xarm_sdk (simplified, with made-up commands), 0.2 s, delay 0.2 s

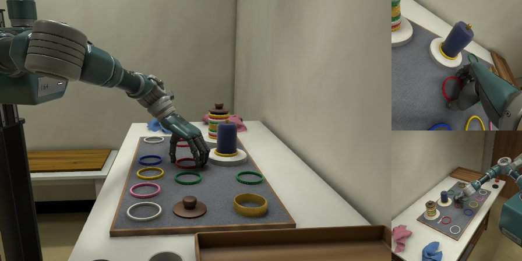R 547 -19 28, 1 -1 -100, 100 -8 1, 71, tips 15 3 124, 20 88 125, 4 89 125, -12 87 122, -27 88 109. Camera 760 -872 361, -21 94 -27, 98 22 0
arm.set_servo_cartesian([546.8, -18.8, 28.2, 179.3, 0.6, 85.5])
arm.set_gripper_position(628)
arm.move_thumb(14.5, 2.7, 124.4)
arm.move_index(20.5, 88.2, 125.4)
arm.move_middle(4.0, 89.0, 125.3)
arm.move_ring(-12.4, 87.0, 121.8)
arm.move_little(-27.3, 87.7, 109.4)

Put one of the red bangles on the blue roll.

arm.set_servo_cartesian([549.3, -18.4, 50.1, 179.2, 0.7, 85.5])
arm.set_gripper_position(455)
arm.move_thumb(15.5, 16.7, 124.4)
arm.move_index(20.5, 82.2, 125.5)
arm.move_middle(4.0, 86.0, 124.8)
arm.move_ring(-12.4, 83.7, 121.8)
arm.move_little(-27.3, 85.5, 109.2)
